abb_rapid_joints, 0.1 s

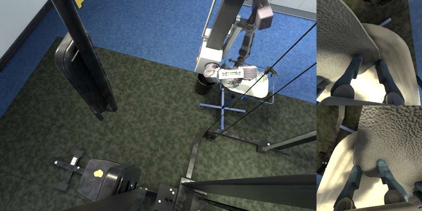R joints 127 7 44 125 36 -7 -30, 302 -79 135, 6 6 -100, -73 68 0, 28. L joints 137 -8 33 125 15 -8 -17, 297 68 135, 7 -6 -100, 68 73 1, 26. Torso joints 245. Base. Camera -171 -1065 1526, -8 39 -92, 96 27 3
T_ROB_R: MoveAbsJ [126.8,7.0,44.1,124.6,35.9,-6.7,-29.5], vmax, fine, tool0;
T_ROB_R: g_MoveTo 28.5;
T_ROB_L: MoveAbsJ [137.3,-8.3,32.7,125.3,15.4,-8.2,-16.6], vmax, fine, tool0;
T_ROB_L: g_MoveTo 25.9;
Set_torso [244.7];
Set_base [0.0,0.0,0.0];

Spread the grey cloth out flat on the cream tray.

T_ROB_R: MoveAbsJ [126.2,5.7,44.9,125.0,36.0,-5.9,-27.7], vmax, fine, tool0;
T_ROB_R: g_MoveTo 20.6;
T_ROB_L: MoveAbsJ [136.8,-9.1,33.7,125.4,15.6,-7.9,-15.3], vmax, fine, tool0;
T_ROB_L: g_MoveTo 17.9;
Set_torso [243.9];
Set_base [-0.1,0.0,0.0];
